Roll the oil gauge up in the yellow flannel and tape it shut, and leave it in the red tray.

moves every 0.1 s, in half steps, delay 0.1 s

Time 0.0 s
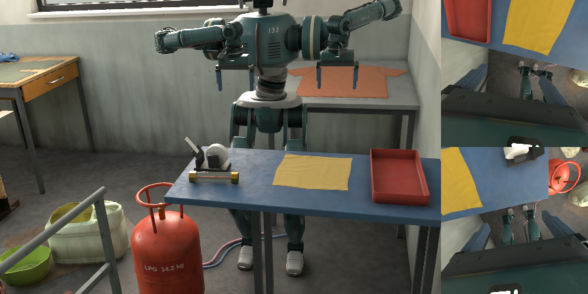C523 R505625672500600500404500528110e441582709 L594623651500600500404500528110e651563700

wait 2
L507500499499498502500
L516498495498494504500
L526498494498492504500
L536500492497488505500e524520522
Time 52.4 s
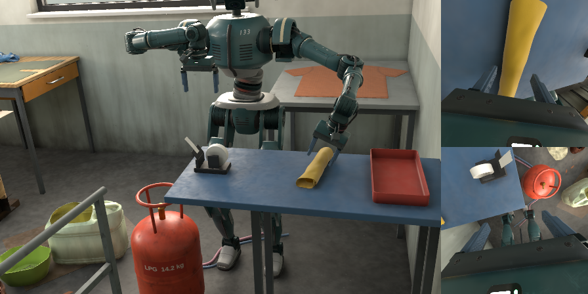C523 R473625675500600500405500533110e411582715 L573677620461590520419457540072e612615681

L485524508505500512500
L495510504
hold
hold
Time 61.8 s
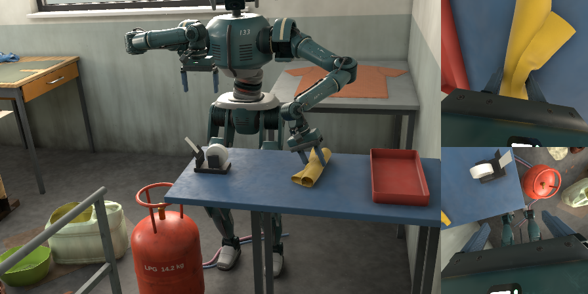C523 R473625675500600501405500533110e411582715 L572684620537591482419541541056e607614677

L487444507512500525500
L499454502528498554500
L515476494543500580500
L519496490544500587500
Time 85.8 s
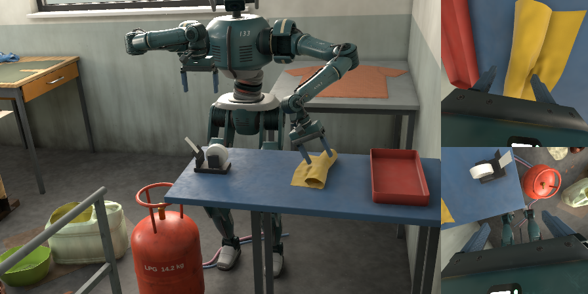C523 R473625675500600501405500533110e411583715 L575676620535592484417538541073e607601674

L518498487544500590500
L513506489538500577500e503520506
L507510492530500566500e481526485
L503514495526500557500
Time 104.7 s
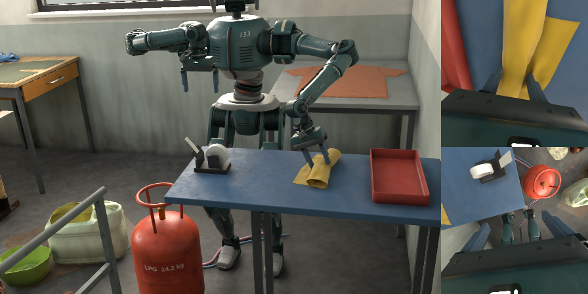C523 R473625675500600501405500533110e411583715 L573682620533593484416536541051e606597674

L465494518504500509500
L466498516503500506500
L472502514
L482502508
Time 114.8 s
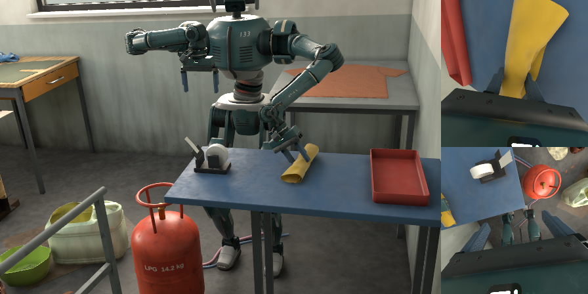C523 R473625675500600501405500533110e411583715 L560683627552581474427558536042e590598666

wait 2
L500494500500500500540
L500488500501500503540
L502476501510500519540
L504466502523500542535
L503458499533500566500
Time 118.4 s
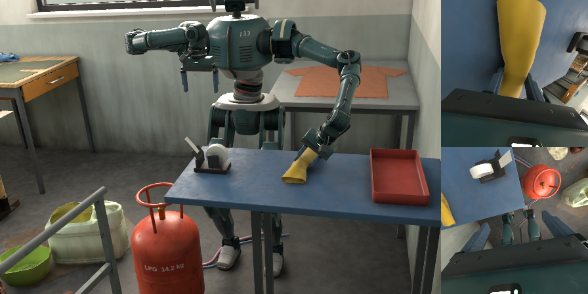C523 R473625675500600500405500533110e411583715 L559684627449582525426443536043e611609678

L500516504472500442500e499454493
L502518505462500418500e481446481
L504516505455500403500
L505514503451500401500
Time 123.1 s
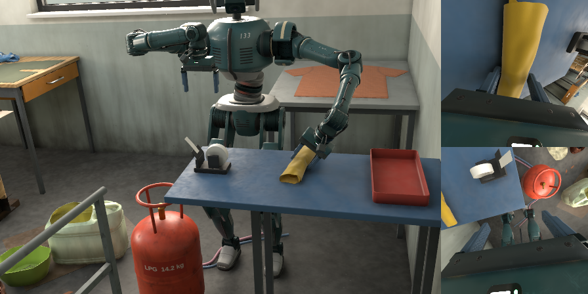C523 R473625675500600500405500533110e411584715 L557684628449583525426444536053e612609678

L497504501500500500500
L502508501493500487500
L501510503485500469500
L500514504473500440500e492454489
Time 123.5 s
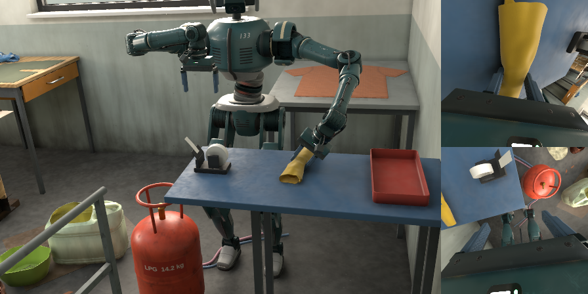C523 R473625675500600500405500533110e411584715 L556684628451584524425446537043e612608678

L503514504461500417500
L504514502454500405500
L504512502453500402500
L505510498453500406500
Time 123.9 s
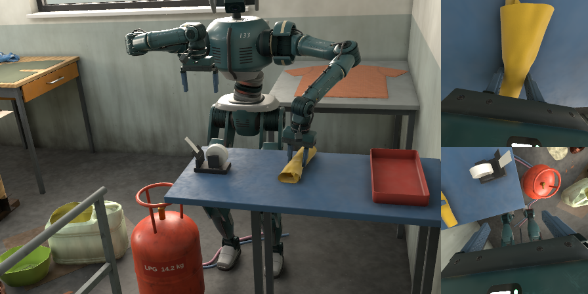C523 R473625675500600500406500533110e411584715 L555684629510599496411510544043e601597671

L504506497456500417500e381516451
L503500499473500449500
L502494501490500481500
L503494499
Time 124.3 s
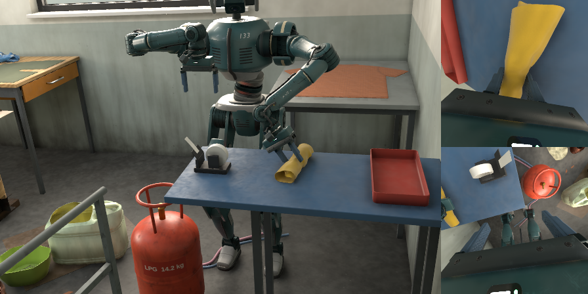C523 R473625675500600501405500533110e411584715 L554684629554580474428560536042e585598664

hold
L498496499
hold
hold
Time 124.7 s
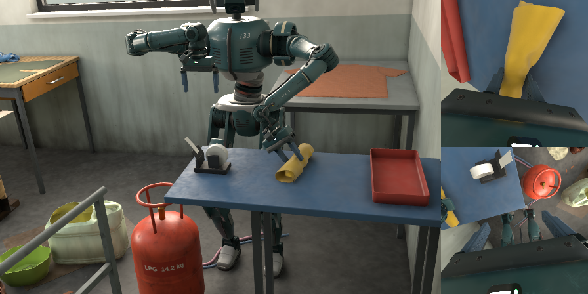C523 R473625675500600501405500533110e411584715 L554683629554580474428560536042e585598664

hold
L500492500500500500540
L500486500501500503540
L502474501511500522540
L503466499522500544534
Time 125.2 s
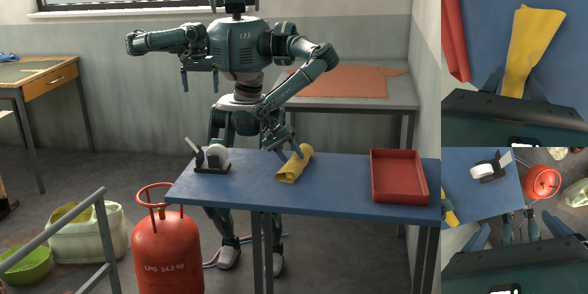C523 R473625675500600501405500533110e411584715 L554682629553581474428559536057e586597664

L503460499535500566500
L504464500542500582500
L509478496545500588500
L514494491544500590500
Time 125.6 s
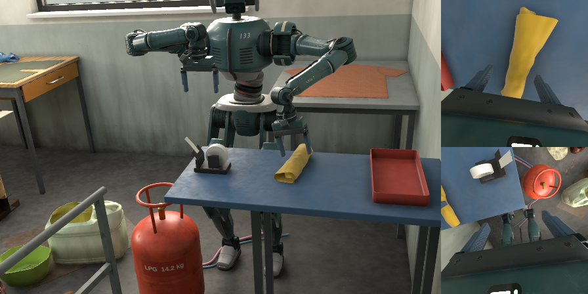C523 R473625675500600500405500533110e411584715 L555673629505600498410505544091e611597677

L515502490540500585500e532538524
L516502488535500574500
L508500493521500545500
L501500498
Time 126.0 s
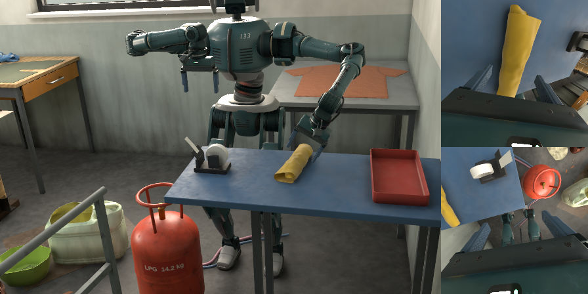C523 R473625675500600500405500533110e411584715 L559673627455586523423449538091e614603680

hold
hold
hold
hold
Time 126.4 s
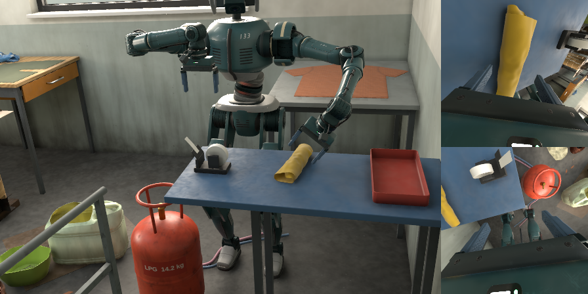C523 R473625675500600501405500533110e411584715 L559673627448582525427443536091e614605680

hold
L494516503
L485532508
L482536508
L485526508
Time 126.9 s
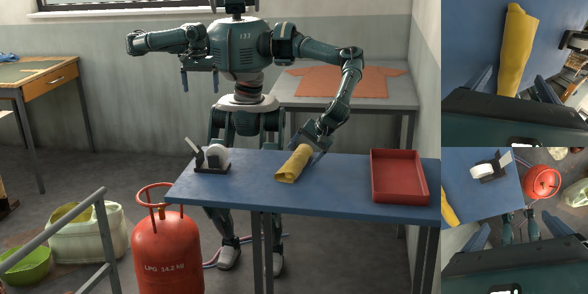C523 R473625675500600501405500533110e411584715 L557677628449582525427443536091e613606679

L490514506
hold
hold
hold
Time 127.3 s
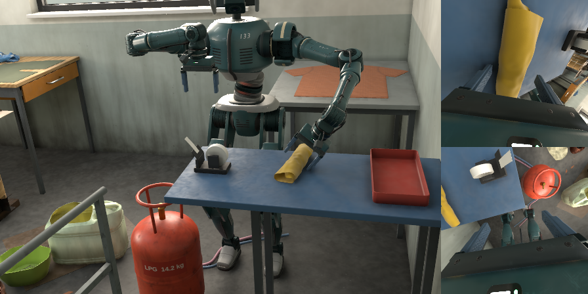C523 R473625675500600501405500533110e411584715 L555680629449582525427443536091e613607679

L497508501500500500460
L492518502500500500460
L491520504500500500460
L491518504500500500460
L493516505502500501466
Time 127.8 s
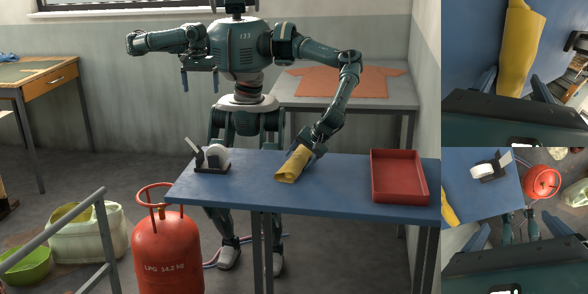C523 R473625675500600500405500533110e411584715 L554683629449582525426443536064e612608678

hold
hold
L499508502499500497500
L501510503494500485500
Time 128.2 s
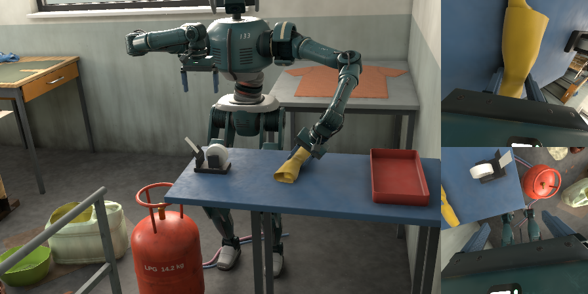C523 R473625675500600500405500533110e411584715 L553684630448582525427443536044e611609678

L501512503485500469500
L500514504472500442500e491456488
L502516505461500417500
L504518505455500403500
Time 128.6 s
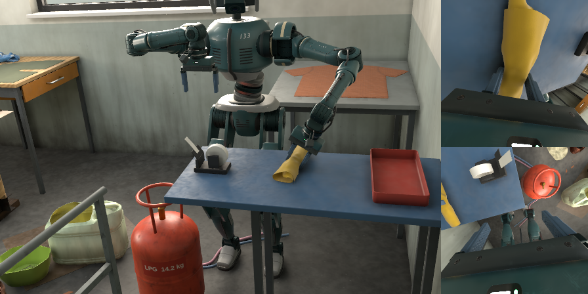C523 R473625675500600500406500533110e411584715 L552684630467593516417463541045e611604677

L506516501451500401500
L506512497451500405500
Re500498500 L506508497456500417500e375518453
L503502499473500449500
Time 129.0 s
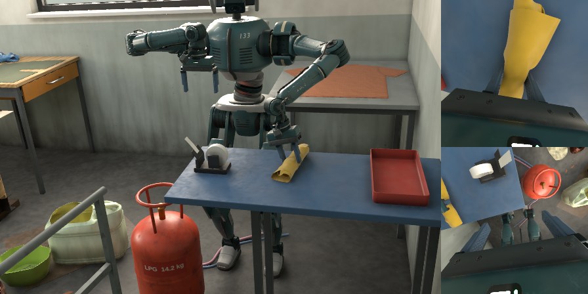C523 R473625675500600500405500533110e411584715 L552684631534593484417538541044e593596667

L502496501490500481500
hold
L503496499
hold
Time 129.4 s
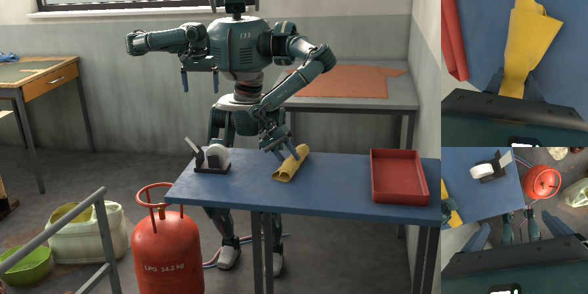C523 R473625675500600501405500533110e411584715 L552683631554580473428560536044e583598664

hold
hold
hold
L501498498500500500522
L501496498
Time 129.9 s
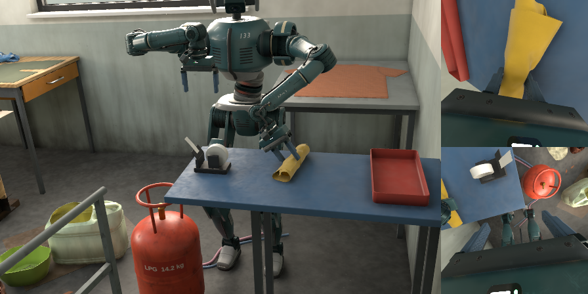C523 R473625675500600501405500533110e411583715 L552683631554580473428560536044e583598664

L504494497
L505492498
L497486501
L487474507
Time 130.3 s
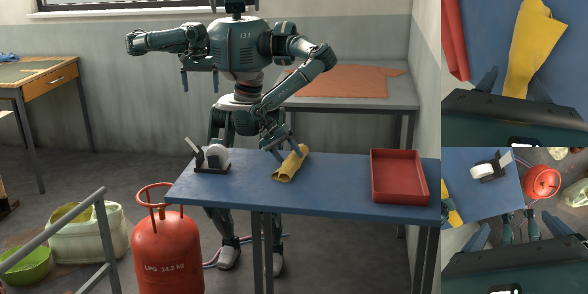C523 R473625675500600501405500533110e411584715 L552681630554580473428560536066e584597664

L478448511
L476420514
L484392509
L495380504e516438513
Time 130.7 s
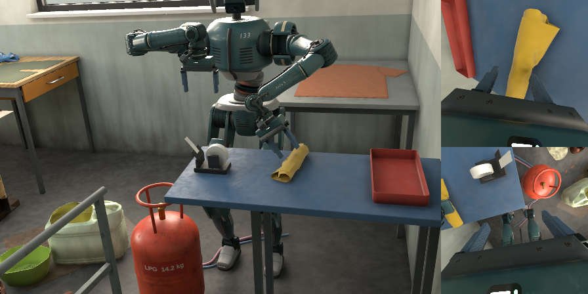C523 R473625675500600501405500533110e411584715 L548668633554580473428560536066e585590665

L500390500
L500412500
L500452500
L500484500
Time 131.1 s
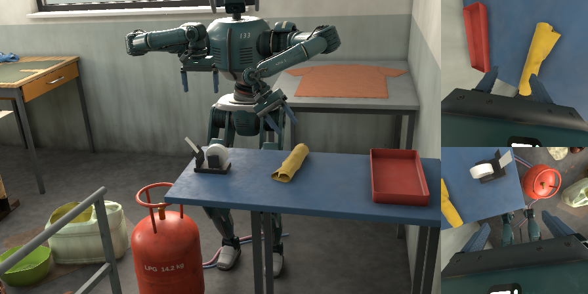C523 R473625675500600501405500533110e411584715 L548647633553580473428560536066e588581667

hold
L501500498
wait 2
B500500499
B500500493
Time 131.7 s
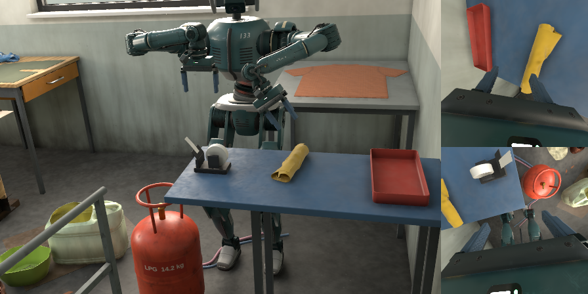C523 R473625675500600501405500533110e411584715 L548646633554580473428560536066e588581667

B500500481
B500500467
B500500453
B500500442
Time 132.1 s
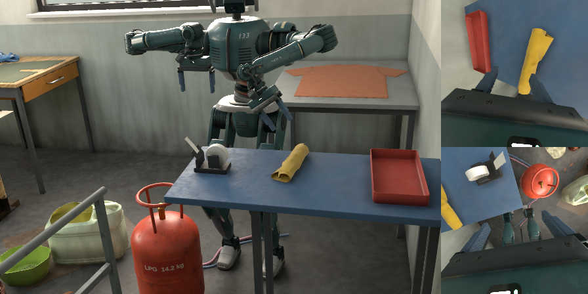C523 R468625677500600501407500537110e409584721 L541646631552580471430560539066e582581664

B500500434
B500500428
B500501425
B500501424
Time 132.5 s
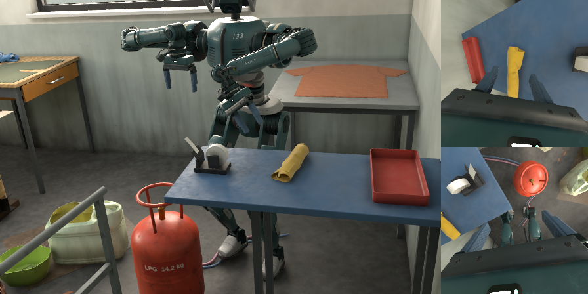C523 R449625689500600500418500557110e400584748 L510646629545580460440560553066e554581650

B500500427
B500500432
B500500439
B500500449
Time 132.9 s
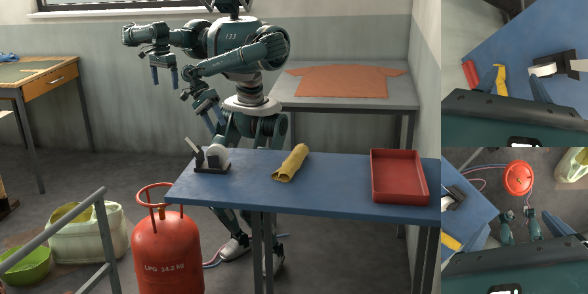C523 R435625703500600500430500571110e398584766 L484646632537580452452560564066e535581645

B500500461
B500500475
B500500489
hold
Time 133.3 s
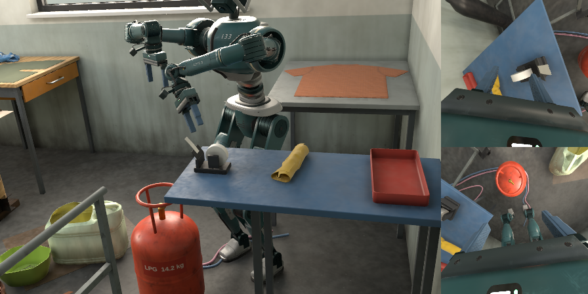C523 R428625713500600500439500579110e398584781 L467646637530580448460560569066e519581644

hold
L482494508500474500494 B500500499
L462490520498446499500e426494528
L443494533499424497500e395492548
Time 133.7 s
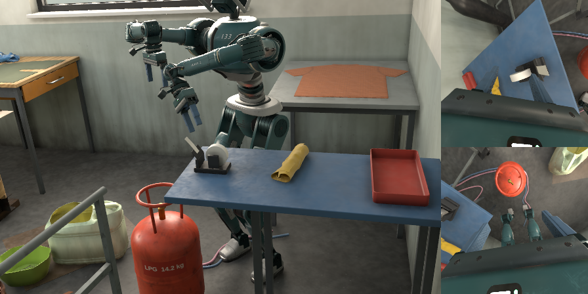C523 R428625713500600500439500579110e399584781 L465646638537580452452560564060e511580646

L434500537498414499500e388500560
L441518534498424499500e405524553
L454530525498442499500e433540539
L477526513499468502500
